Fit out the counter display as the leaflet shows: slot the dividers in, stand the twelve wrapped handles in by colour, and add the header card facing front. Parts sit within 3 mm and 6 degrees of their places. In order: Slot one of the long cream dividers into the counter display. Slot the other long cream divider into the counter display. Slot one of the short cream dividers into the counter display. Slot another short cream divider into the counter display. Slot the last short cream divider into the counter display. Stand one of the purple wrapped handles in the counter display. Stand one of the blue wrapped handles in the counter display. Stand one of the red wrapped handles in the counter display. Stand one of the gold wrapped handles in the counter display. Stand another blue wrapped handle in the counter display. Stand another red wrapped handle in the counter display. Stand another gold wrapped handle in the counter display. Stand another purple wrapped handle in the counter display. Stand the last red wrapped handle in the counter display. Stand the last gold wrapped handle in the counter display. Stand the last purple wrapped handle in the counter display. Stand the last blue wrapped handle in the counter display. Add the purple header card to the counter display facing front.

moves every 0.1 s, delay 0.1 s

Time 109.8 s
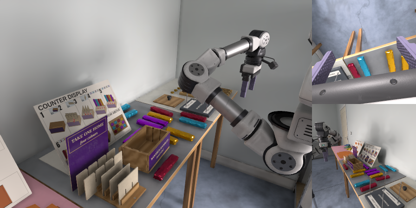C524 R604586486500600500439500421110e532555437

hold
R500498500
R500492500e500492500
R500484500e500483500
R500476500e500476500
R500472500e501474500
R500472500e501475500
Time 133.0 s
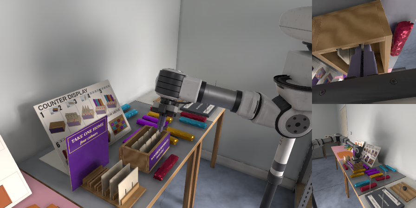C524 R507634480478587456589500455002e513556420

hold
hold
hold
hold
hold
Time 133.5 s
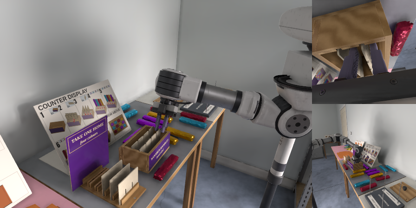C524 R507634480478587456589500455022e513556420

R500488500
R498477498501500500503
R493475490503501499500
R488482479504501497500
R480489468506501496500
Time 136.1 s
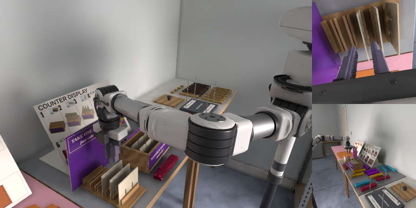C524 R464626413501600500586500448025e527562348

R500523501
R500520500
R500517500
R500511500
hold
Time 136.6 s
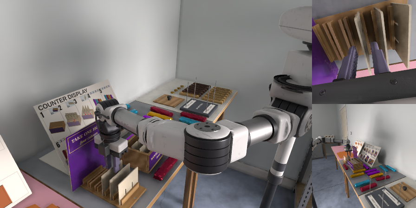C524 R464636413501600500586500448025e527566349

hold
R500499500500500500475
hold
hold
hold
hold
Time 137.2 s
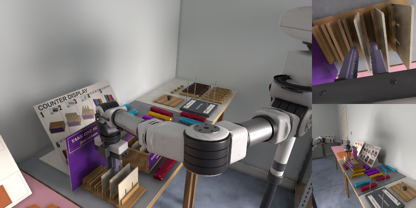C524 R464637414501600500586500448007e527566349

hold
hold
hold
R500490500
R500478499
R500466499
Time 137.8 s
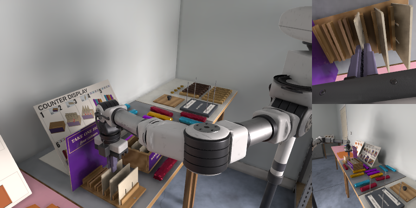C524 R464633413501600500586500448002e527564348

R500460500
R501459502500501500500
R502462504500504500500
R505472508500509500500
R507481513500513500500
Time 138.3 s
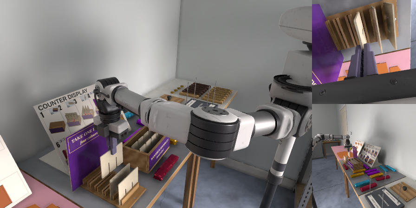C524 R465614415500600500583500444002e528555349

R509489517500517500500
R510493519500520500500
R511496520500521500500
R512496520500521500500
R512496520500521500500
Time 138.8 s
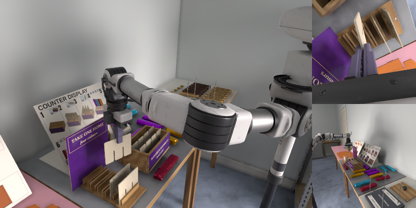C524 R471611424500600500559500420002e526554352

R512495520500521500500
R511495520500521499500
R511495520500521499500
R511496520500521500500
R512496520501521500500
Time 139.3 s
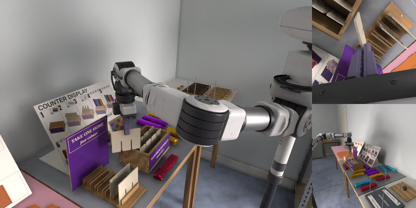C524 R477608434500600500526500404002e523554356

R512496520500521500500
R511495520500521500500
R512495520500521500500
R512495520500521500500
R512496520500521500500
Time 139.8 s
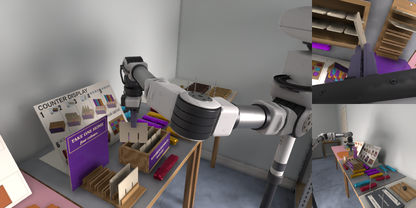C524 R483606444500600500490500401002e521553362

R511496520500521500500
R511497519500520500500
R510500518500518500500
R508510513500513500500
R505518508501508499500
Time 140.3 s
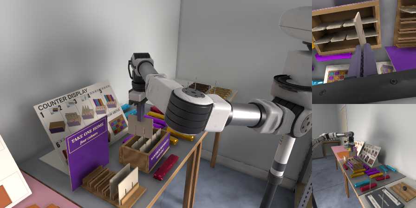C524 R488606453500600500459500409002e518554367

R502516503501504500500
hold
hold
hold
R500505500499500499500
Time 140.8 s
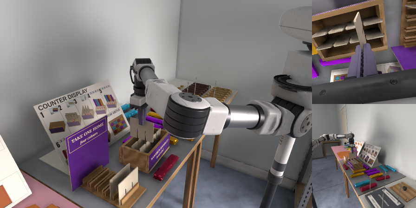C524 R489610454500600500455500411002e518557367

R500511500499501499500
R500514500
R500514500
R500516500
R500518500
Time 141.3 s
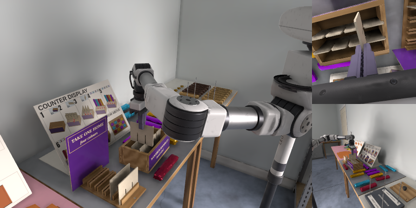C524 R489617454501600499455500411002e517560368

R500521500
R500522500
R501523500
R501522500
R500523500
